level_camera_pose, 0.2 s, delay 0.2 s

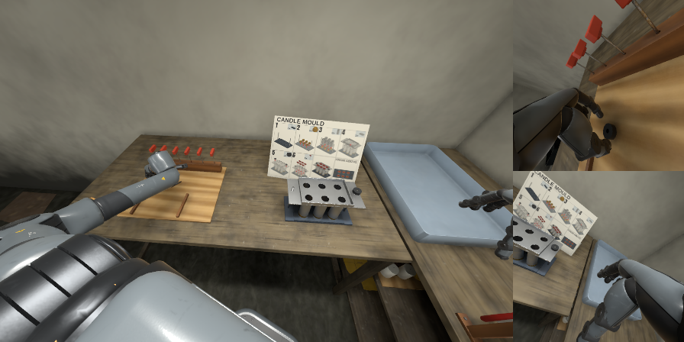R 504 350 182, 1 100 -1, 32 1 95, 96, tips 17 -13 122, 29 106 123, 6 107 125, -18 107 121. L -458 596 527, -30 94 -16, 64 7 -77, 25, tips 17 -18 123, 26 -75 125, 6 -44 75, -13 -40 66. Base. Head 27 45. Camera 647, 0 70 71, 100 0 0
R626587296501600499532501595096t500500500i500500500m500500500r500500500 L385649382470594484564507423025t500500500i500500500m500500500r500500500 B500500500 E500500

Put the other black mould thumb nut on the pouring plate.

L385652381
